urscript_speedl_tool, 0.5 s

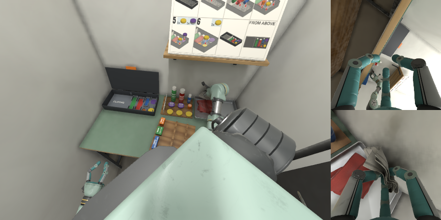R 342 615 644, 15 72 68, 92 -35 16, 3, tips 0 -10 142, 8 4 143, -9 2 143. L -361 726 159, 12 0 99, -87 -49 10, 33, tips 0 25 147, 21 -12 147, -22 -12 147. Base. Head -42 52. Camera 1538, 0 79 61, 100 0 0

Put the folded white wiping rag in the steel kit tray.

speedl(in_tool([-0.035, -0.019, 0.004, -0.05, 0.09, 0.01]), a=5) # right
rq_move(230) # right
set_thumb([0.000, 0.000, 0.000]) # right
set_index([0.000, 0.000, 0.000]) # right
set_middle([0.000, 0.000, 0.000]) # right
speedl(in_tool([0.000, 0.000, 0.000, 0.00, 0.00, 0.00]), a=5) # left
rq_move(195) # left
set_thumb([0.000, 0.000, 0.000]) # left
set_index([0.000, 0.000, 0.000]) # left
set_middle([0.000, 0.000, 0.000]) # left
set_base([0.000, 0.000, 0.000])
set_head([0.00, 0.00])
